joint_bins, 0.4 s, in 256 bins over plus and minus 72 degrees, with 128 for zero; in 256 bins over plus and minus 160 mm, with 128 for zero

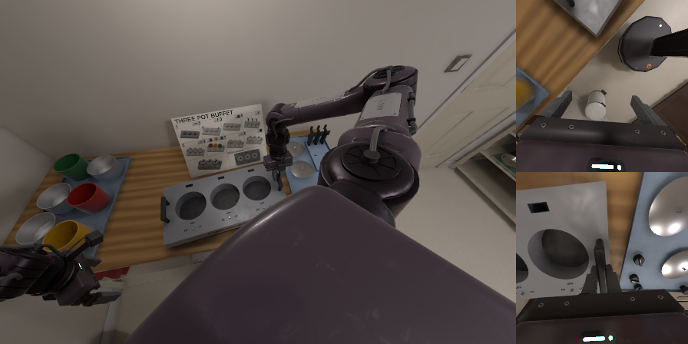R joints 78 85 -109 103 -68 1 139, 306 -427 123, -17 11 -98, -53 -85 0, 15. L joints 109 42 -127 112 -62 5 -113, 435 192 215, 0 -1 -100, -100 -1 0, 110. Torso joints 921. Base. Head -49 55. Camera 102 -57 761, 37 -43 -82, -76 -65 0

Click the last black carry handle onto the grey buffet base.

126 127 127 127 130 128 128 0 128 128 128 128 128 128 128 255 128 128 128 128 128 128
